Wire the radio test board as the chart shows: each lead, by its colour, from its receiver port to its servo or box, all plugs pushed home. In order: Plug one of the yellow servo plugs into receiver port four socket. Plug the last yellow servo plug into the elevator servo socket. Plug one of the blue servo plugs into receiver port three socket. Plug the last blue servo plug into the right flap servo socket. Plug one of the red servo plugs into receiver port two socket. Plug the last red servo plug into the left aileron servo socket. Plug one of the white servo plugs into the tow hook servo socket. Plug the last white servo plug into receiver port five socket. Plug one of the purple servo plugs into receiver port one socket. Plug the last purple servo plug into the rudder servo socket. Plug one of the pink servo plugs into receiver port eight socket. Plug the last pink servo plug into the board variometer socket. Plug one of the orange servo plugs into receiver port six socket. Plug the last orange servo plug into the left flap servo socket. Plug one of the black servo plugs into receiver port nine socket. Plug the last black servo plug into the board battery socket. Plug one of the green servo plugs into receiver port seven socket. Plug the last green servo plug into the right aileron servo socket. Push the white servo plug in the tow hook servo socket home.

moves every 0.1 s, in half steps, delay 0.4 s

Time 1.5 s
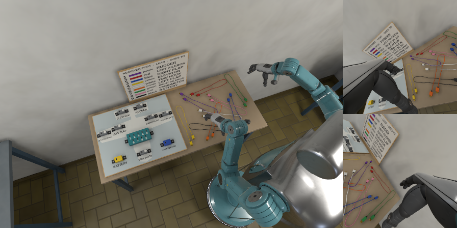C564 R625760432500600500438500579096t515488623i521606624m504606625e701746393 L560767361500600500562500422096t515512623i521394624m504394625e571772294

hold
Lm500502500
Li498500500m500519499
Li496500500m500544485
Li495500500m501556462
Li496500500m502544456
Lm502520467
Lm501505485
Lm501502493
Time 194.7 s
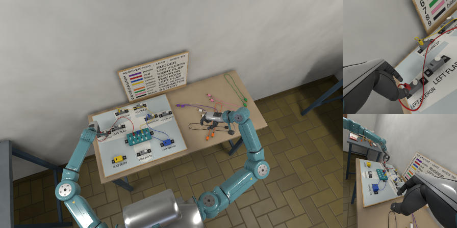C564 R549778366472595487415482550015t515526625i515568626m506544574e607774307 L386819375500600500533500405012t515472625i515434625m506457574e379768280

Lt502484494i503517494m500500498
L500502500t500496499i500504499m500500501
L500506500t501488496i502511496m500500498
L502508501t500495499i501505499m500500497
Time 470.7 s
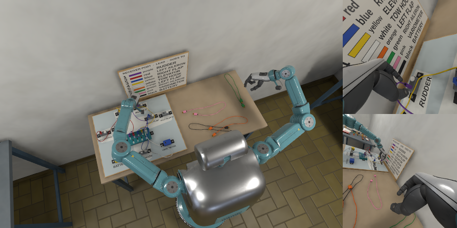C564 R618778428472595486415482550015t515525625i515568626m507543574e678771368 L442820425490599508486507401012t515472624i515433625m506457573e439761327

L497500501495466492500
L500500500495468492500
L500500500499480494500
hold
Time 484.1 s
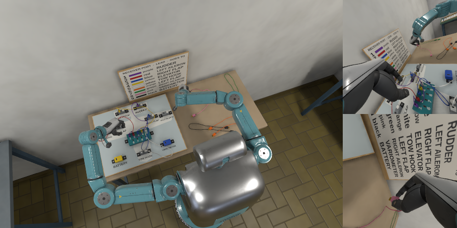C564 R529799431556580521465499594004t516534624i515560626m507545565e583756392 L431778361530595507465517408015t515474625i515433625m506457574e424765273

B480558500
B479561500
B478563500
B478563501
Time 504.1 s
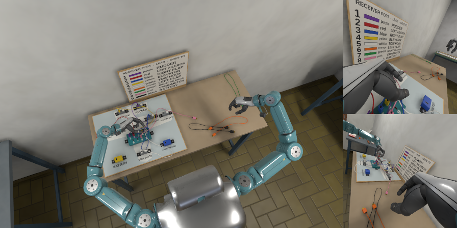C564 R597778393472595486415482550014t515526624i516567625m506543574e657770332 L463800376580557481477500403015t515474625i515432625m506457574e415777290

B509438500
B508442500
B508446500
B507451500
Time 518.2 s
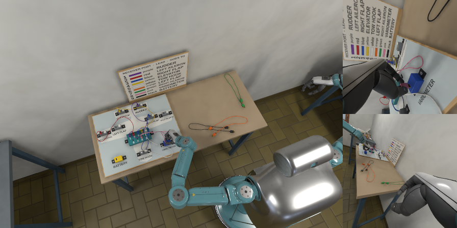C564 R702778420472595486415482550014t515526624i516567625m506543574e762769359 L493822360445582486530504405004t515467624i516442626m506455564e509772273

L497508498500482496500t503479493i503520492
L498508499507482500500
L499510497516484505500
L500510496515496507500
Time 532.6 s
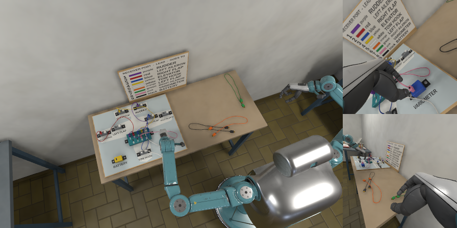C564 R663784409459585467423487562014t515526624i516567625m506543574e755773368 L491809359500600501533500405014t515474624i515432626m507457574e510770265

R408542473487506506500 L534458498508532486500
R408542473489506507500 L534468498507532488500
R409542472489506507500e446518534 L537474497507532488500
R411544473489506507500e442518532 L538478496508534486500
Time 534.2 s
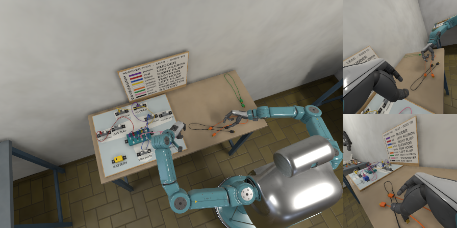C564 R586823385438559448436500576014t515526624i516567625m506543574e704800388 L517778356530595507465518408014t515474624i515432626m507457574e510765270

hold
hold
hold
R486504489
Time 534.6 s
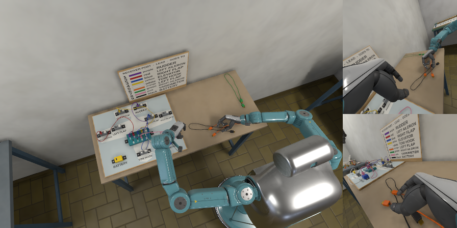C564 R581829383437558448437500577014t515526624i516567625m506543574e700805387 L517778356530595507465518408014t515474624i515432626m507457574e510765270

R473510476500498500500
R469514474
R476518478
R483522485
R489522488
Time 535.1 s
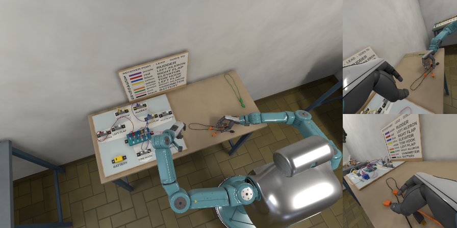C564 R578830380437558448436500577014t515526624i516567625m506543574e697807386 L517778356530595507465518408014t515474624i515432626m507457574e510765270

R493520493
R495516497
R498510499
hold
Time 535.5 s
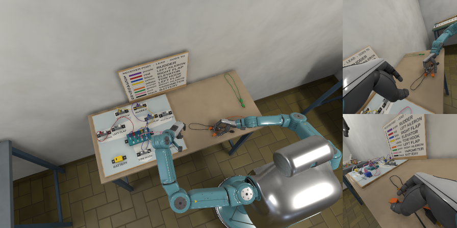C564 R574834377437558448436500577014t515526624i516567625m506543574e693810384 L517778356530595507465518408014t515474624i515432626m507457574e510765270

Rt498499500
hold
Ri499501500
Rt497499500
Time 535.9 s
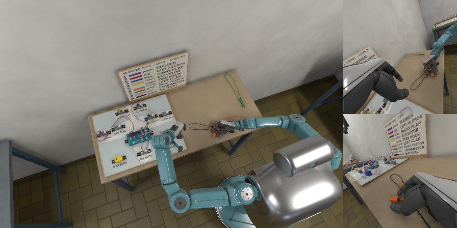C564 R573836376437557448436499577014t516526624i515568625m506543574e692812383 L517778356530595507465518408014t515474624i515432626m507457574e510765270

Rt498502500i499499500 L500500500
Rt498504500i499496500
Rt499504500i500496500
R500506500498500499500t499504500i500495500
Rt499504500i500495500
Ri500495500
Rt499504500i500494500
Rt499504500i500493500
Rt499504500i500493500
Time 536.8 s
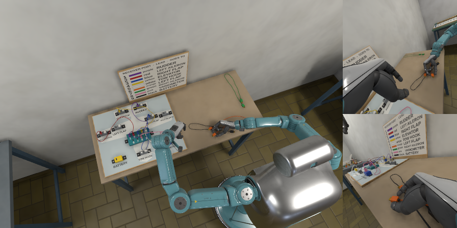C564 R573836376437557448436500577010t516530624i516565626m506543574e692812383 L517778356530595507465518408014t515474624i515432626m507457574e510766270

Rt499502499i500495498
R501508498t500507498i501491497m500500498
Rt500512496i502487495m500500497
Rt500514496i502486495
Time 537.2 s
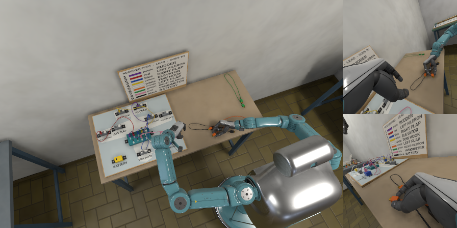C564 R573836376437557448436500577005t516532625i516561627m506543574e692812383 L517778356530595507465518408014t515474624i515432626m507457574e510765270

Ri502486495m500500497
Rt500514496m500500497
Rm500500497
hold
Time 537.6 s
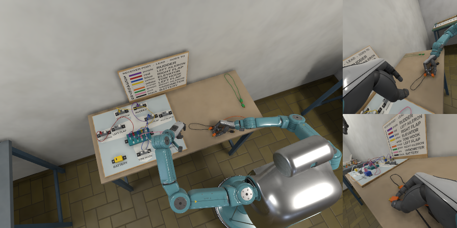C564 R573836376437557447436500577004t516533624i516559626m506544572e692812383 L517778356530595507465518408014t515474624i515432626m507457574e510766270

Rm500500497
hold
R503504499
R502484501m500500497
R502458501
R501428503503500502500t501511496i502488496m500500497e501468517
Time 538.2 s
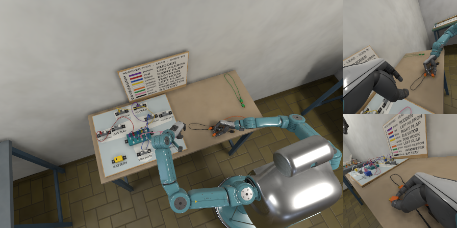C564 R573836376437557447436500577003t516533624i516559626m506544567e692812383 L517778356530595507465518408014t515474624i515432626m507457574e510766270

R501410503506502506500t500507498i501492498m500501498e500462519
R501398506506502509500t500506498i501493498m500501499
R503394507506502509500
R503392507506502509500m500500501
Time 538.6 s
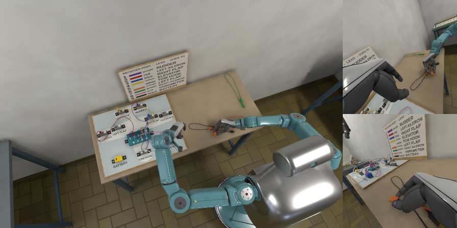C564 R573828377437557448436499577003t516533624i516559626m507544564e692808385 L517778356530595507465518408014t515474624i515432626m507457574e510765270

R503392507508504510500t501507498i501493498
R502392508508504510500e494452517
R502392508508502510500e494446517
R502394508508502510500e493446515
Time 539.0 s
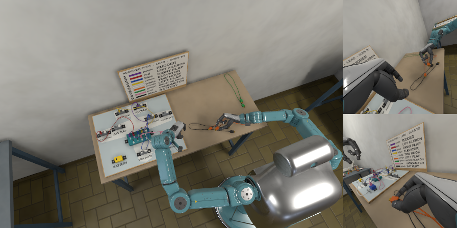C564 R574805378432556452438491578005t515533624i516559626m507545564e692800389 L517778356530595507465518408014t515474624i515432626m507457574e510765270

R502394508509504512500e493448512
R503392511509504512500
R503392511509504512500
R503394511510504511500
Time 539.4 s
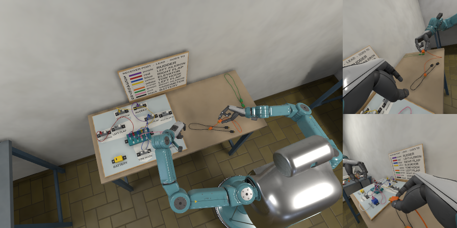C564 R574782380427554457441482578004t516533624i516559626m507545564e691789392 L517778356530595507465518408014t515474624i515432626m507457574e510765270

R504394509510504511500
R503392511509504512500e488442500
R503394511509504512500e494442499
R503394511509504512500
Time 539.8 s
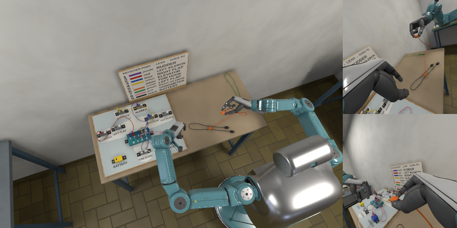C564 R574758382422550463445472579004t516533624i516559626m507545564e689778394 L517778356530595507465518408014t515474624i515432626m507457574e510766270

R504394512510504514500
R503394514510504514500
R503394514510506514500
R503394511510506514500e488442485
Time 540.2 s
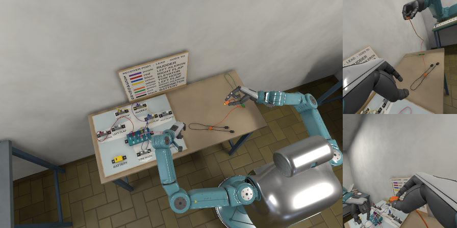C564 R575735385416545469450462578004t516533624i516559626m507545564e686765393 L517778356530595507465518408014t515474624i515432626m507457574e510765270

R504394512512506515500
R503394514512506515500
R502394515511504516500
R502396515513504517500
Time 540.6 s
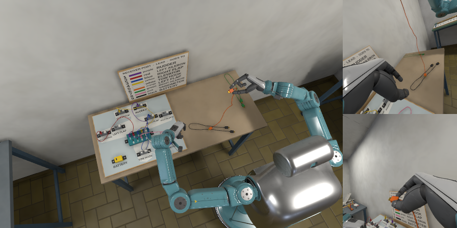C564 R575712388411539475457451576004t516533624i516559626m507545564e683754391 L517778356530595507465518408014t515474624i515432626m507457574e510765270

R505394515513506517500t501508498i501492498
R504396517514508518500t501510497i501491497e482446468
R504398517518508521500t501511497i502489496m500500499
R504410519520510524500t501512497i502488496
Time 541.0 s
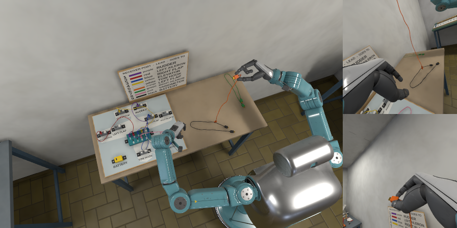C564 R576689391407531481465440572004t516533624i516559626m507545564e679743386 L517778356530595507465518408014t515474624i515432626m507457574e510765270

R505434522521510527500t501514496i502487496
R503494518519510526500
R501548513515508521500i502486495
R500548507509502512500m500500499
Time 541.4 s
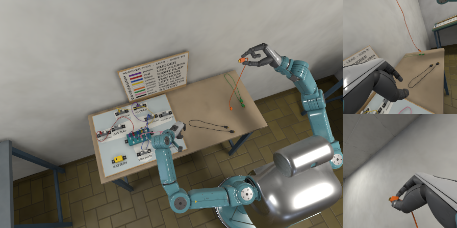C564 R577669395403521488477429566004t516533624i516559626m507545564e675734381 L517778356530595507465518408014t515474624i515432626m507457574e510765270

R500520500504500505500
Rt501511496i502488496
Rt501507498i501492498
Rt501506498i501494498m500500501
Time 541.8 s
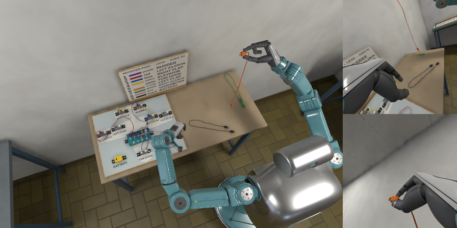C564 R577670399400506496493418557003t516533624i516559626m507545563e674743385 L517778357530595507465518408014t515474624i515432626m507457574e510765270

Rt501507498m500500502
R499500502
R499502502t500507498
R499502502
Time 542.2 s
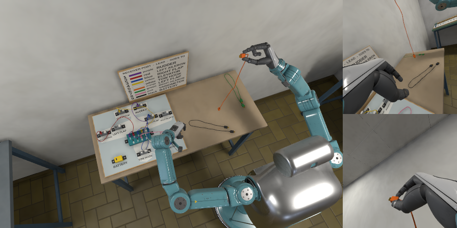C564 R577670398400505496494418556004t516533624i516559626m507545563e674743385 L517778356530595507465518408014t515474624i515432626m507457574e510765270

hold
hold
hold
hold
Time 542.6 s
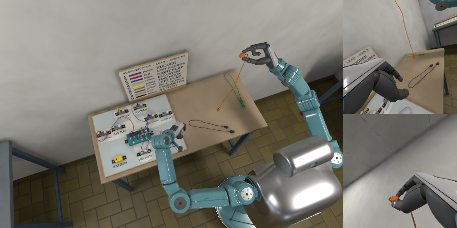C564 R577670399400505496494418556004t516533624i516560626m507545564e674743385 L517778356530595507465518408014t515474624i515432626m507457574e510765270

hold
hold
hold
hold
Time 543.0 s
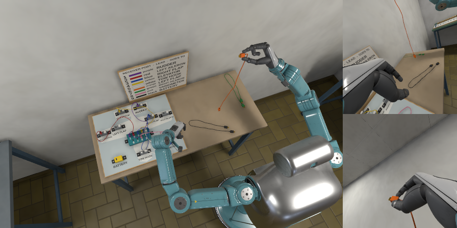C564 R577670399400505496494418556004t516533624i516560626m507545564e674743385 L517778356530595507465518408014t515474624i515432626m507457574e510765270

hold
hold
hold
hold
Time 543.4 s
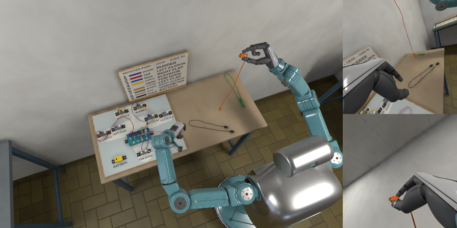C564 R577670398400505496494418556004t516533624i516560626m507545564e674743385 L517778356530595507465518408014t515474624i515432626m507457574e510765270

hold
hold
hold
hold
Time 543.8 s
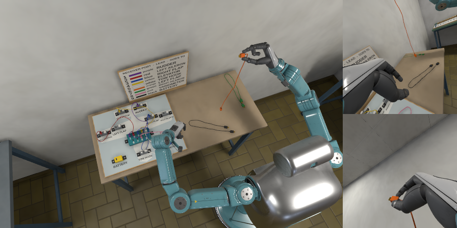C564 R577670398400505496494418556004t516533624i516560626m507545564e674743385 L517778356530595507465518408014t515474624i515432626m507457574e510765270

hold
hold
hold
hold
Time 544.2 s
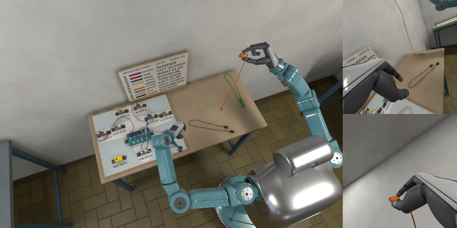C564 R577670398400505496494418556004t516533624i516560626m507545564e674743385 L517778356530595507465518408014t515474624i515432626m507457574e510765270

hold
hold
hold
hold
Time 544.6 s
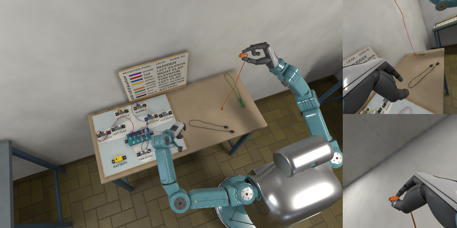C564 R577670399400505496494418556004t516533624i516560626m507545564e674743385 L517778356530595507465518408014t515474624i515432626m507457574e510765270

hold
hold
hold
hold
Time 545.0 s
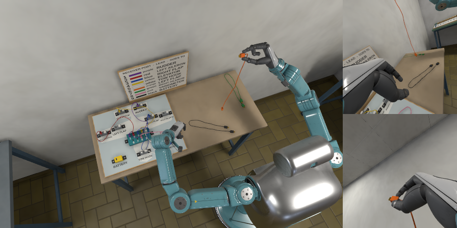C564 R577670399400505496494418556004t516533624i516560626m507545564e674743385 L517778356530595507465518408014t515474624i515432626m507457574e510765270

hold
hold
hold
hold
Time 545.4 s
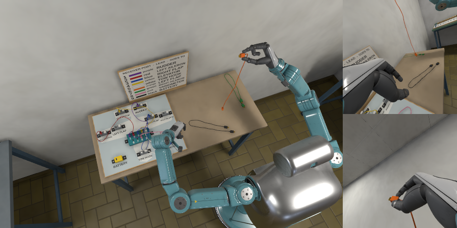C564 R577670398400505496494418556004t516533624i516560626m507545564e674743385 L517778356530595507465518408014t515474624i515432626m507457574e510765270

hold
B500502500
B500511500
B500525500
B500539500
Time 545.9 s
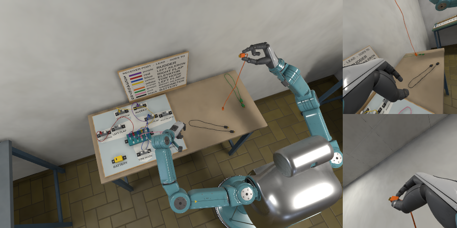C564 R577670398400505496494418556004t516533624i516560626m507545564e674743385 L517778356530595507465518408014t515474624i515432626m507457574e510765270

B500549500
B500555500
B500557500
B500553499
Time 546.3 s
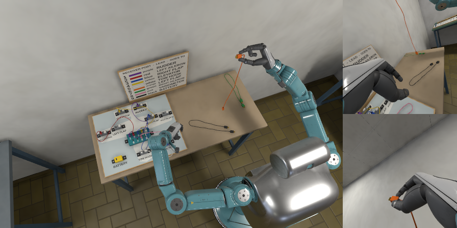C564 R568670395400505496494418556004t516533624i516560626m507545564e665743382 L508778353530595507465517408014t515474624i515432626m507457574e500765266

B500545499
B500534500
B500519500
hold
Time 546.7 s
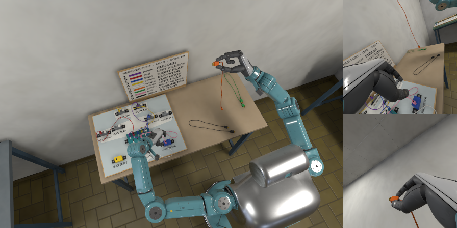C564 R547670388400505496494418556004t516533624i516560626m507545564e647743375 L487778346530595507465518408014t515474624i515432626m507457574e483765260

hold
hold
hold
hold
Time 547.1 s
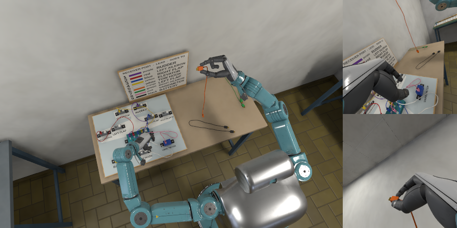C564 R535670383400505497494418556004t516533624i516560626m507545564e632743370 L475778341531595507465518408014t515474624i515432626m507457574e468765255

hold
hold
hold
hold
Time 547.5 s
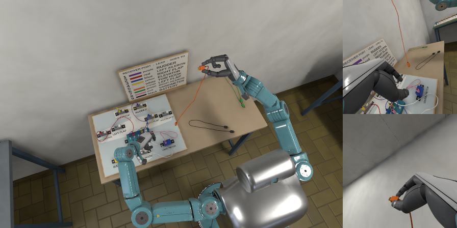C564 R536670384400505497494418556004t516533624i516560626m507545564e633743370 L476778342530595507465518408014t515474624i515432626m507457574e468765255

hold
hold
hold
hold
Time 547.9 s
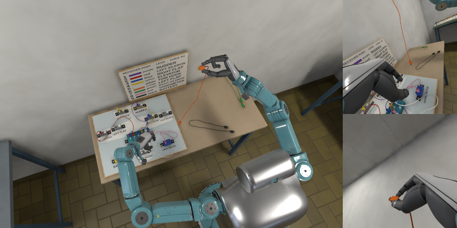C564 R536670384400505497494418556004t516533624i516560626m507545564e633743370 L476778342530595507465518408014t515474624i515432626m507457574e468765255

hold
hold
R492516524506510494500
R485534547512518489500
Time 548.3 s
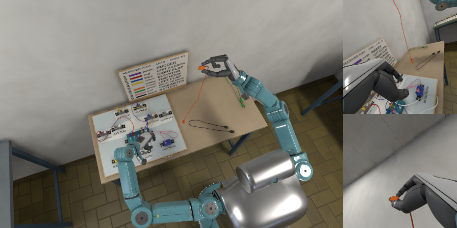C564 R536670384400505497494418556004t516533624i516560626m507545564e633743370 L476778342530595507465518408014t515474624i515432626m507457574e468765255

R480542558516522486500
R480540558516522486500
R481538554516522486500
R482540555513524487500
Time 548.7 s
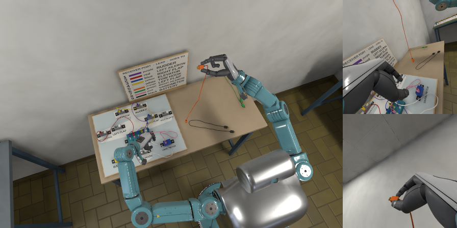C564 R534674389400509504494416553004t516533624i516560626m507545564e633744370 L476778342530595507465518408014t515474624i515432626m507457574e468765255

R481542557513524487500
R479540556516522486500
R479540556516522486500
R479540556516522486500
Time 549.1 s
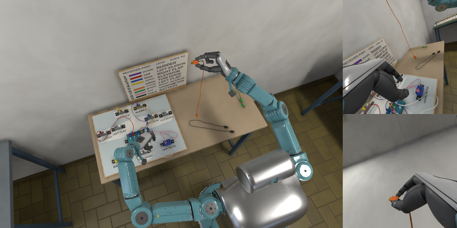C564 R531683402404518522493411545004t516533624i516560626m507545564e631745370 L476778342530595507465518408014t515474624i515432626m507457574e468765255

R481542557514524485500e480496487
R479542556513524487500e478494486
R479540556515522488500e469490481
R483542550514522485500e475492480
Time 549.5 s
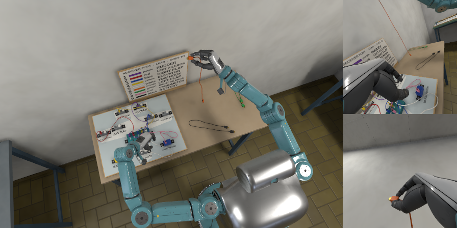C564 R527692415411524540490407535004t516533624i516560626m507545564e627746369 L476778342530595507465518408014t515474624i515432626m507457574e468765255

R504550528503520480500e512492503
R525560501491518476500
R536564487485518472500t500508498i501492498
R533568485483516471500t500509498i501491498
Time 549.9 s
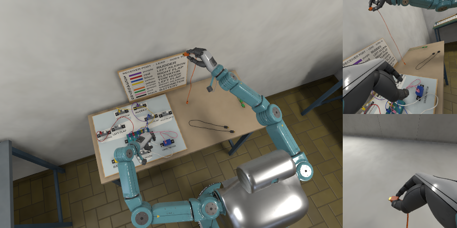C564 R523701427422528556486405528004t516533624i516560626m507545564e621745365 L476778342530595507465518408014t515474624i515432626m507457574e468765255

R530566486483516471500t500510497i501490497m500500499
R532566487484516469500t501511497i502488496
R532562487484516469500t501513496i502487495
R532562487484518469500t501514496i502486495m500500499e511484497
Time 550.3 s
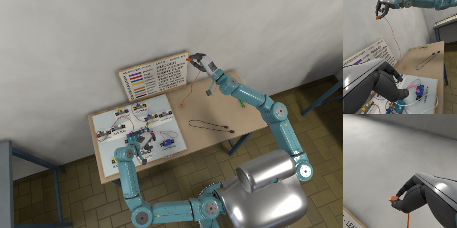C564 R530715427437547562473412538004t516533624i515560626m507545564e631744370 L476778342530595507465518408014t515474624i515432626m507457574e468765255

R529562487483518471500e503482495
R531562489483518471500e503488495
R531564489483516471500e498492496
R531566489483516471500
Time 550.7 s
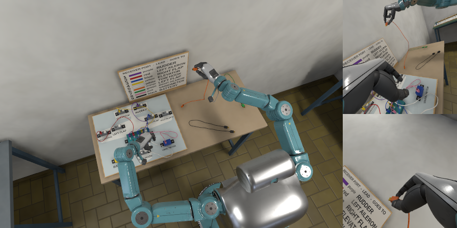C564 R537730424458566562460425552004t516533624i516559626m507545563e636742371 L476778342530595507465518408014t515474624i515432626m507457574e468765255

R531566489484518469500
R531566489484518469500
R531570489483518471500
R533572488483518471500
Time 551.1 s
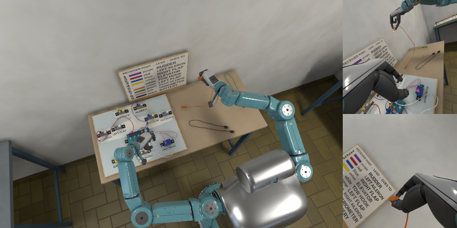C564 R544743421478578558454439565004t516533624i516559626m507545563e636740370 L476778342530595507465518408014t515474624i515432626m507457574e468765255

R535574489484518469500e486504496
R535576489484516469500
R538578488483516471500
R540584489483518471500t501512496i502489496
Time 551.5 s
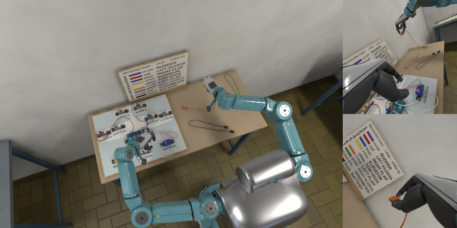C564 R552758418504587549452458577004t516533624i516559626m507545563e634741370 L476778342530595507465518408014t515474624i515432626m507457574e468766255

R541588488485518472500t501510497i502490497
R543592484485516472500t501507498i501494498
R546594484485516474500m500500501
R543590487488514478500e495532508
